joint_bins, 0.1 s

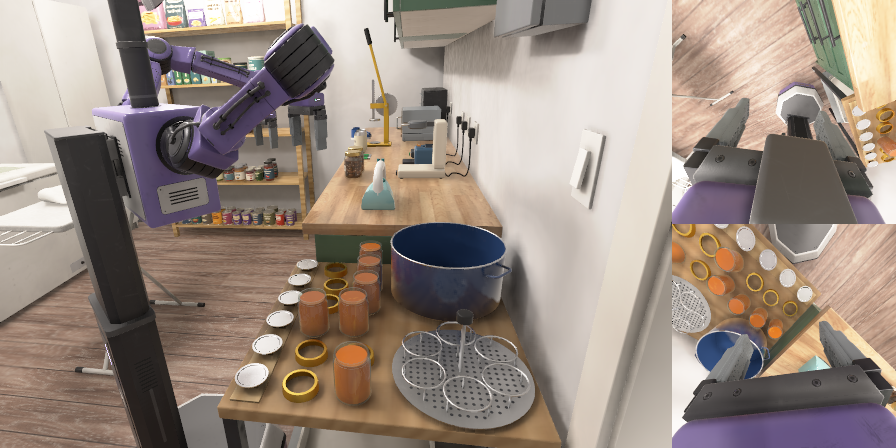R joints 152 56 55 124 -17 -111 93, 371 -206 416, 0 0 -100, 0 100 0, 94. L joints 150 31 24 98 -18 -81 50, 515 259 346, 0 0 -100, 0 -100 0, 94. Torso joints 814. Base. Camera -228 -1032 586, 59 72 -36, 76 -65 -5

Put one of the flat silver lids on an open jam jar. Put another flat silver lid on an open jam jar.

128 128 128 128 128 128 128 255 128 128 128 128 128 128 128 255 128 128 128 115
